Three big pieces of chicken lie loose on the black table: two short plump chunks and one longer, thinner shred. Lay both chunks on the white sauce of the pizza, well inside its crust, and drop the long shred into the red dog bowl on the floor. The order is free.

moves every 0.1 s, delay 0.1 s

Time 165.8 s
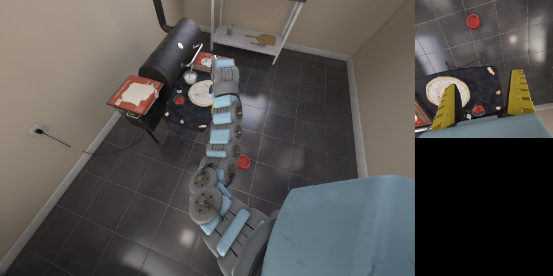C565 R515661381500600500468500405092e519605325

hold
R500502500
R500507500e500506500
R500513499e500513500
R500518499e500518500
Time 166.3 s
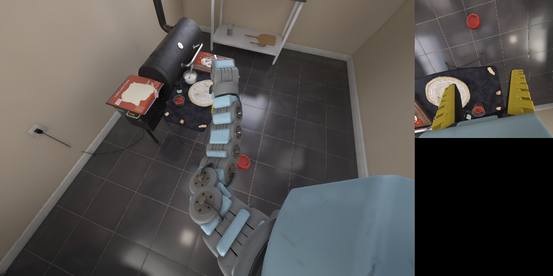C565 R515662381500600500468500405092e519605325

R500522500e500521500
R500524500e500523500
R500524499e500523499
R500522500e500522500
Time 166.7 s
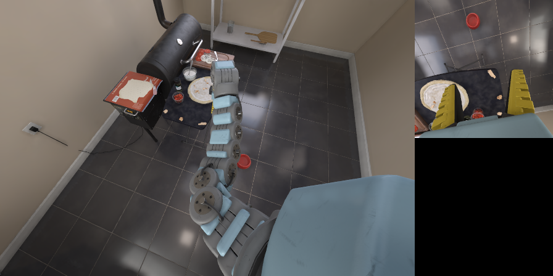C565 R515663381500600500468500405092e519604325

R500521500e500521500
R500520500e500520500
R500519500e500519500
R500519500e500519500
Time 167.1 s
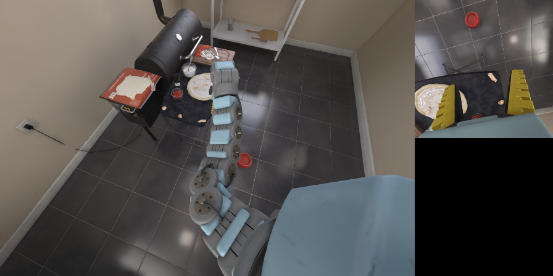C565 R515663381500600500468500405092e519605325

R500519500e500520500
R500521500e500521500
R500520500e500520500
R500519500e500519500
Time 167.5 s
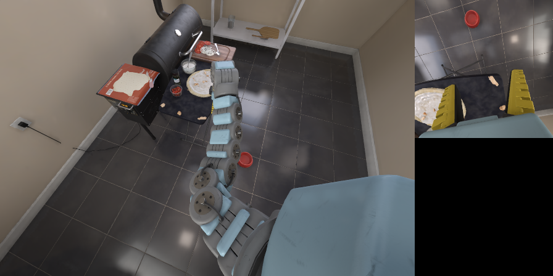C565 R515663381500600500468500405092e519606325

R500518500e500519500
R500520500e500520500
R500519500e500519500
R500514500e500516500
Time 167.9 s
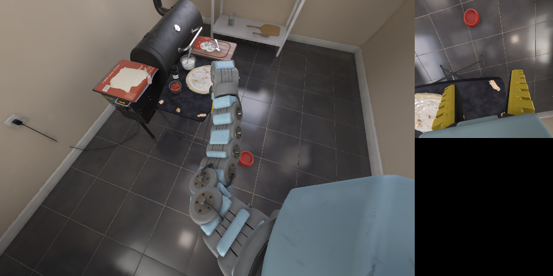C565 R515663381500600500468500405092e519606325

R500507500e500510500
hold
hold
hold
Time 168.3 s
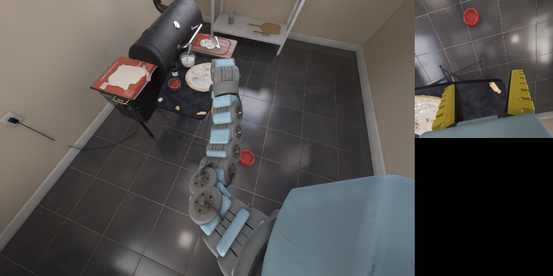C565 R515661381500600500468500405092e519605325

hold
R500501500
R499501500500499499500
R495501500501496498500
R491502501503493496497
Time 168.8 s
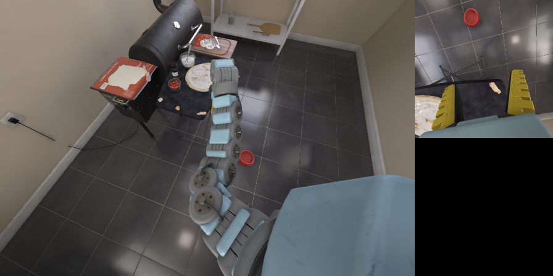C565 R514662381501600501471501404092e518605325

R487502502505489494500
R483502502506487493495
R482504501505486493500
R482504501505485492500
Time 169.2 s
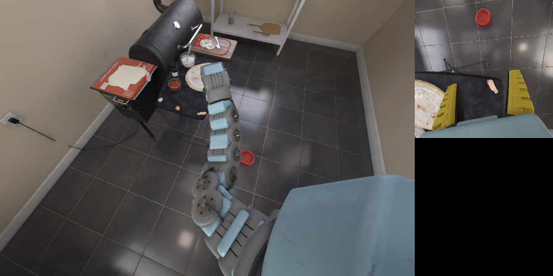C565 R507663381511599509490511401087e515610322

R481503502506485492500e492515495
R480503502506485492496e492518495
R482504502506485492500e489514493
R481504502506485493497
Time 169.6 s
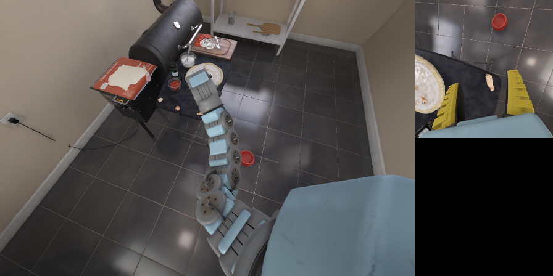C565 R499664382519596521513518403083e512615320

R482503501506486493500
R483503502506486492500
R481503502506485492500
R480502502506485492496
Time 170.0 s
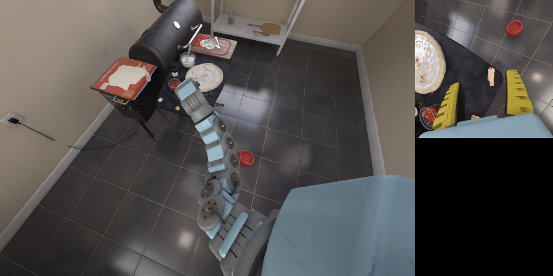C565 R491666383524591534536524410080e506620316

R481502502506485492500
R480502502506485492497
R481503501506485492500
R481504501506485492497
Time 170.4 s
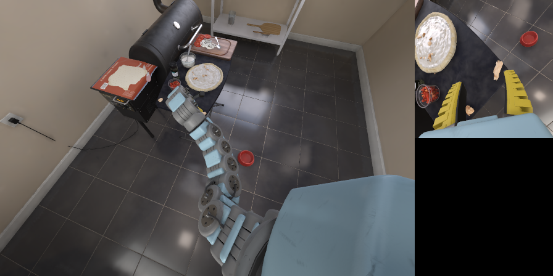C565 R482666384526584547559525423074e502624311

R482503501506485492500
R481502502506485493500
R481503502506485493500
R481504501506485492495
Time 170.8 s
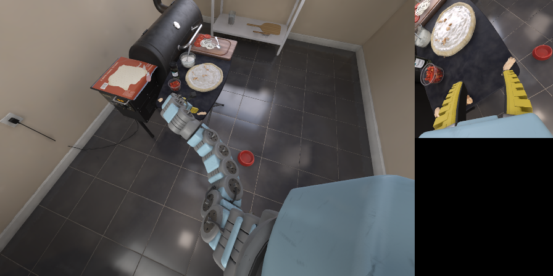C565 R473668385523576561580522444072e499629306

R481503501507485492500
R481502502506485492500
R481502502506485492500
R480503501506485493495
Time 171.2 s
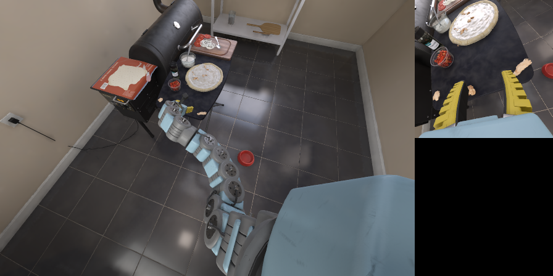C565 R464669386516567573593514466067e497632302

R481503500506485493500
R480502501506485493500e498528491
R481502501506485493500
R482499502506486494497
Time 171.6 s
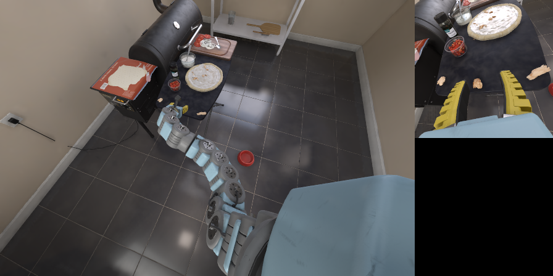C565 R455670386506559580599505488063e496640299

R488501502504491495500
R494501501503495497500
R497500501501497499500
R499501500500498500500
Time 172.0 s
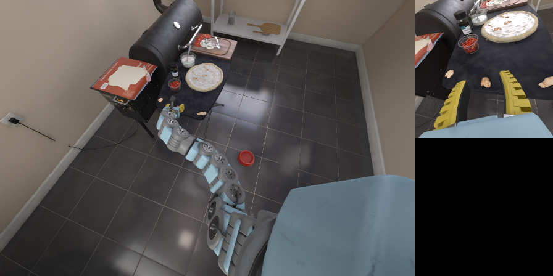C565 R452671386502555583600500498061e496641298

hold
R500500500
hold
hold
R499507506500502500496
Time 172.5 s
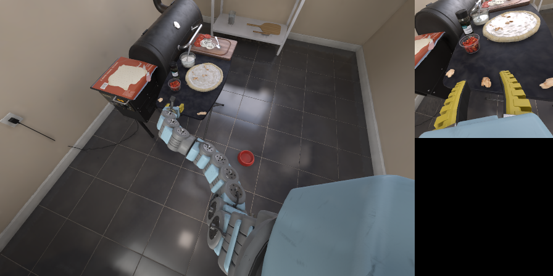C565 R451671386501555583600500499061e496641298

R498515512500504500493
R496518513501506500500
R497521512500506500497
R498519507500503500500
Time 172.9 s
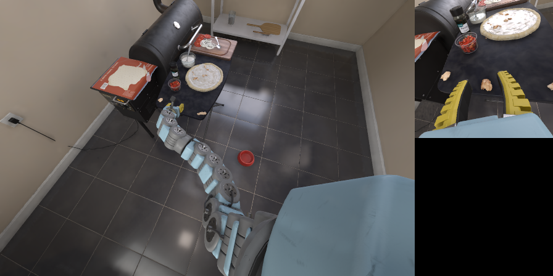C565 R451676391506555583600500493055e489643298

R499514504
R500513502
R498511501
R500507501
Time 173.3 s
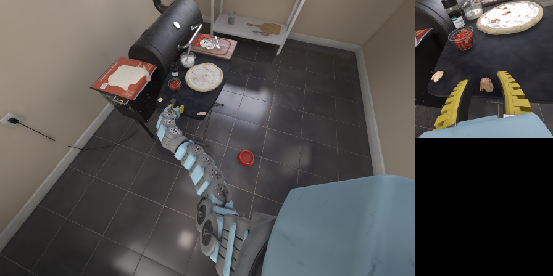C565 R450683394508555583600500491053e483645297

R501506500499500500496
hold
hold
hold
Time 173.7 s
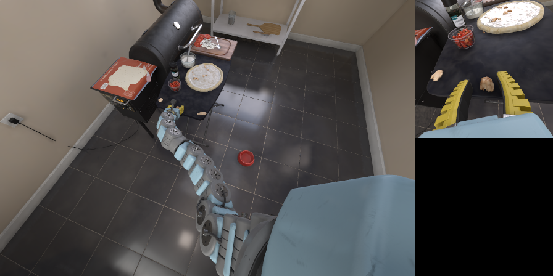C565 R450684394508555583600500491052e483645297

hold
R501504500500501500490
R501503500500501500490
R501503500500500500472
hold
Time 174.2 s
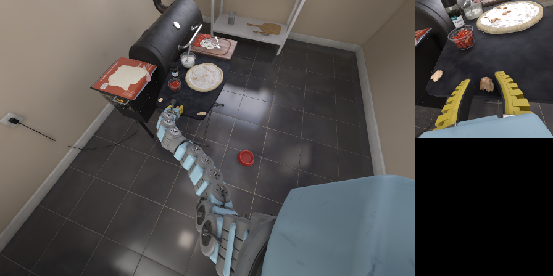C565 R450684394508555583600500490041e483645297

hold
hold
hold
R501502500
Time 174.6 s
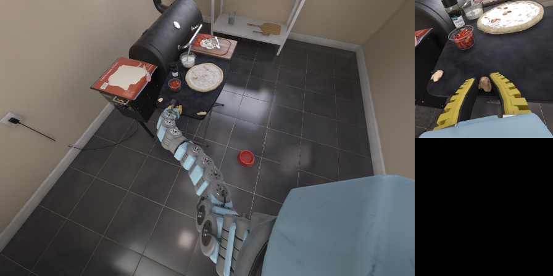C565 R450684394508554584600500491025e483645297

R502496500499500500492
R503489501
R510481502
R516476503
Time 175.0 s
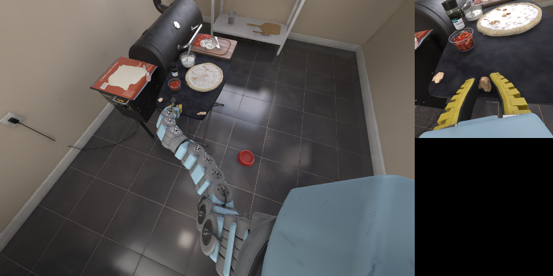C565 R451681394508555583600500490024e484644298

R523479504
R526485505500500500505
R522490504
R515494503e514500503
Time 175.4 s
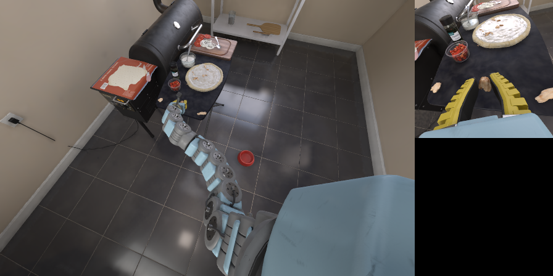C565 R462672396508555583600500490024e498640301

R506496501e507504501
Re502502500
hold
hold
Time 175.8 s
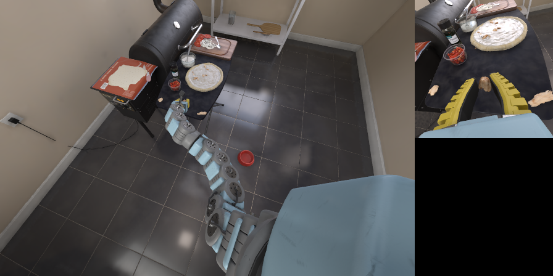C565 R464671396508555583600500491024e499641302

hold
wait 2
B500495500
B500485500
B499475500
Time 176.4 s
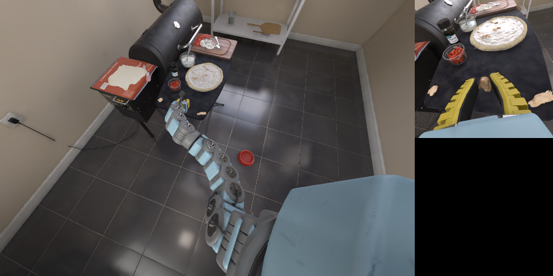C565 R464671396508555583600500491024e499641301

B499465500
B499457500
B499450501
B499443501
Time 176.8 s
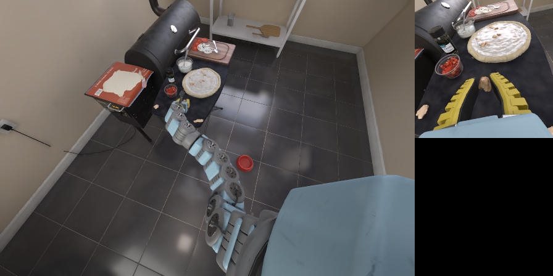C565 R464671396508555583600500491024e498641299

B498438500
B498436500
B499435500
B499435501
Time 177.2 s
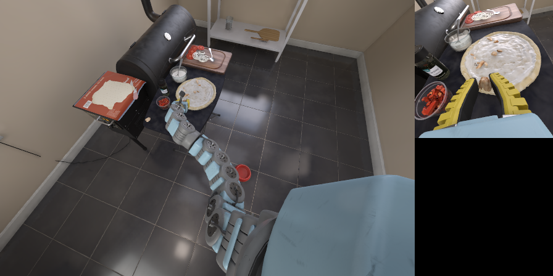C565 R464671396508555583600500491024e498641298

B498436501
B498440500
B499445500
B499451500
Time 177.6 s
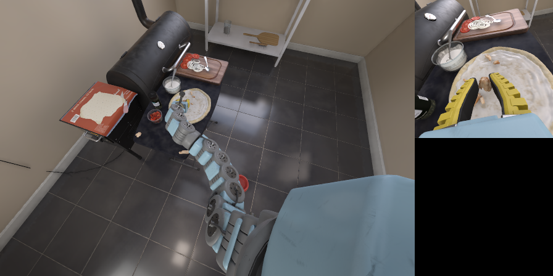C565 R464671396508555583600500491024e498641299

B499458500
B499467500
B499476501
R500501498 B500486501
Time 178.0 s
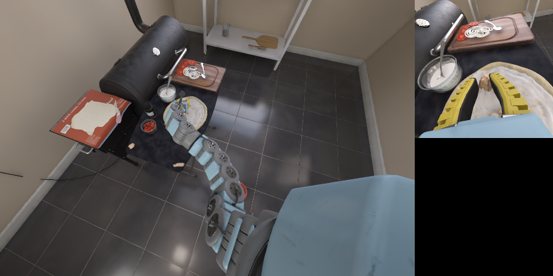C565 R464671396508555583600500491024e499641300

hold
hold
hold
hold
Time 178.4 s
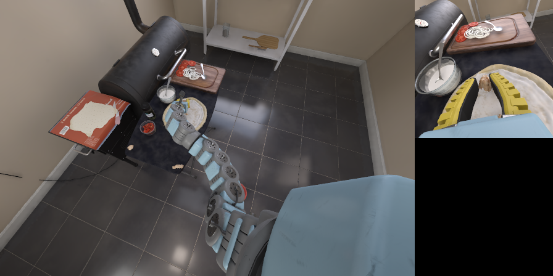C565 R464671396508555583600500491024e499641302

hold
hold
R497506493
R494513487
R493516486
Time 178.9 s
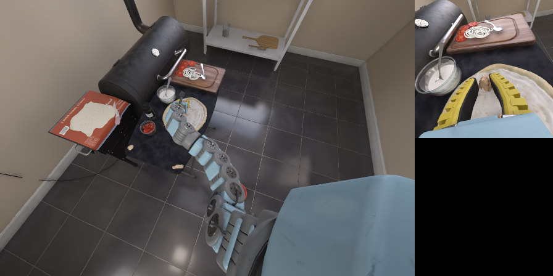C565 R463673394508555583600500491024e499643300

R494516490
R496515494
R499514497
R500508499
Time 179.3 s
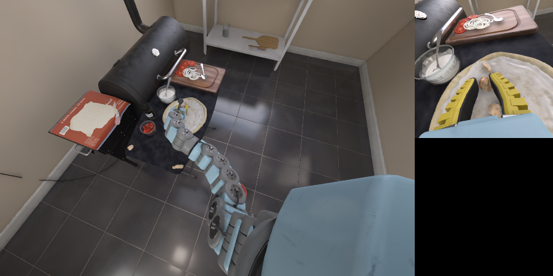C565 R461679390508555583600500491024e498646298

R500502500500500500521
hold
hold
hold
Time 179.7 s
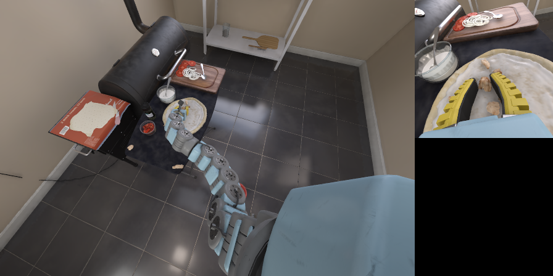C565 R461681390508555583600500490035e498647297

hold
hold
R499491497
R498481492
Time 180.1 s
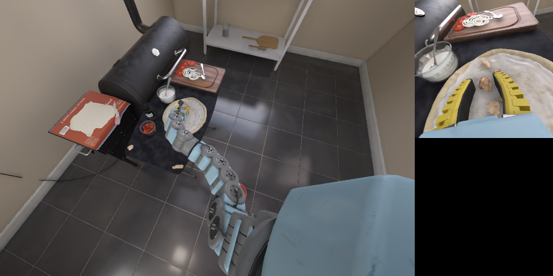C565 R461681390508555583600500490042e498647297

R493474485498502501500
R485471477496504501503
R476477470494507502500
R470486465492509503500
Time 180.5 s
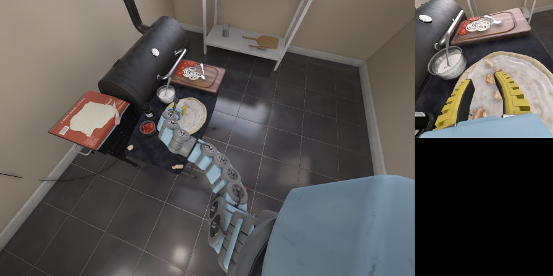C565 R455668379511559580599502485045e495641297

R467491463490510503500
R465492462490510504503
R465494462491510503500
R467496464491509503500
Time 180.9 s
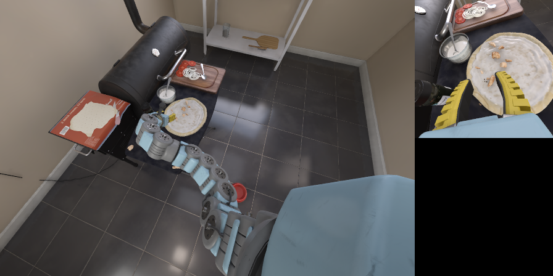C565 R442665365516569571596505473049e482637294

R470497470492508503500
R476499477493507502500
R478499480494505501500e474482494
R476499478494506502503e478478494
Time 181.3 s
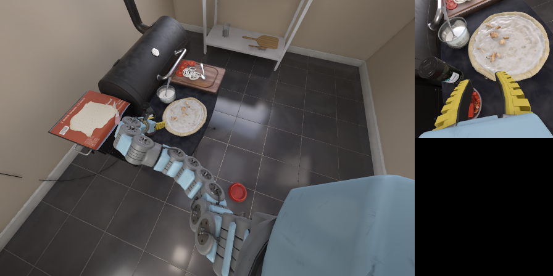C565 R430664353520577561593506463049e466633288

R471501473493508503500
R463503469491509503503
R458504468491509504500
R460506470492509504500e455476474
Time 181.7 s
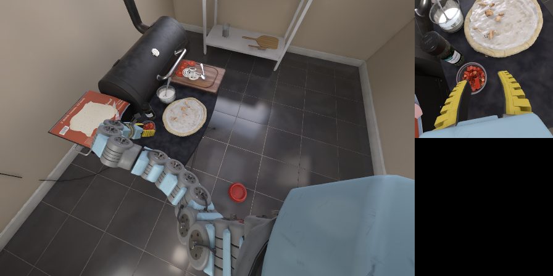C565 R416666341523584549587504451056e451625283

R464508474492508503500e458478478
R465507475492507504503
R467506480494506504500e468482489
R472507481495506503500
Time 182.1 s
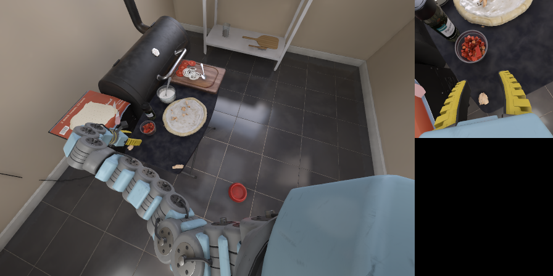C565 R399669329524591535580502440060e432615274

R473507484495505503500
R478505488495504503500
R483502491497503502500
R492502494498502501500
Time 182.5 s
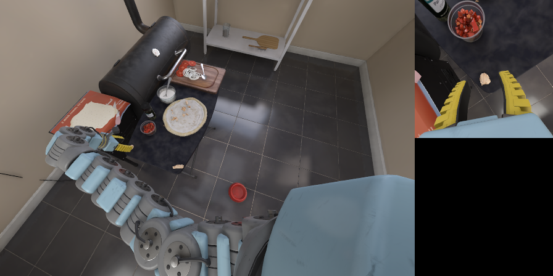C565 R388672322524593527575500434060e417603271

R496501497
R499501500
hold
hold
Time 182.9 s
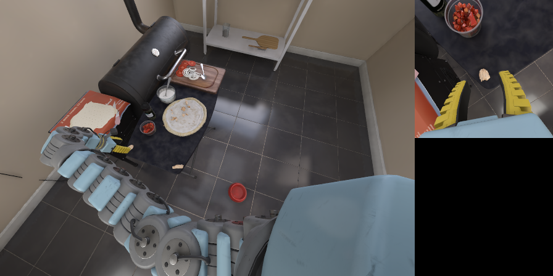C565 R387673322523594526575500433060e417601271

hold
R501507503500499501497
R503514506500498501494
R505517506500498500500
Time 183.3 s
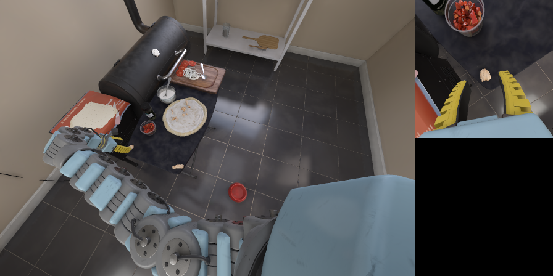C565 R388676323522594526576500434055e417603272

R503517505500498500497
R502515504
R502513504
R502512502
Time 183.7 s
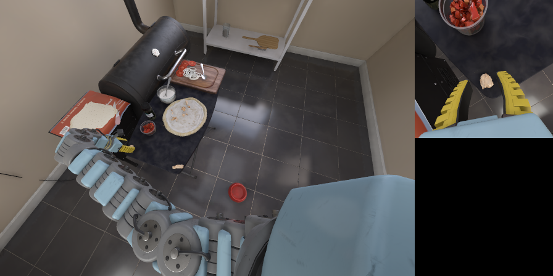C565 R389682325522594526577500436053e418605274

R501510501
R500506501
R500502501500500500497
hold
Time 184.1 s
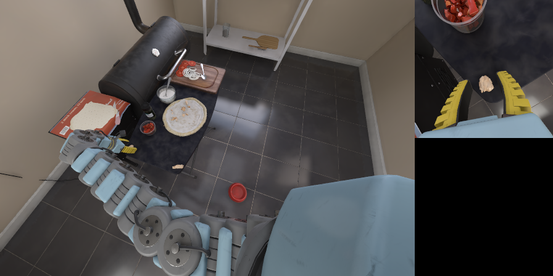C565 R389685325522594526577499436053e418607275

R500501501501499501463
hold
R501502500500500500500
hold
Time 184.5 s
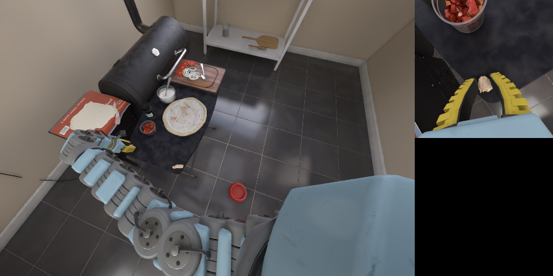C565 R389685325521594526577500436025e418607275

R500501501
R502495500
R504487500500500500493
R509480501
